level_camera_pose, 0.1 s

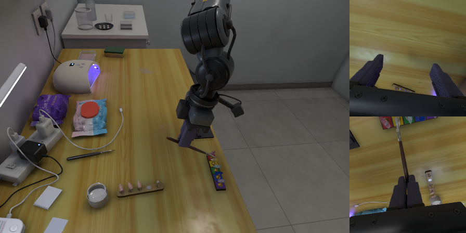R 55 431 437, -21 98 -2, 12 0 -99, 7. L 71 425 52, -12 99 -2, 16 0 -99, 94. Base. Camera 540, 4 63 78, 100 -7 0
R514608359479598498512500401007 L518606263488599498516500401094 B500500500

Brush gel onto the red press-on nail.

R514609359479598497512500401008
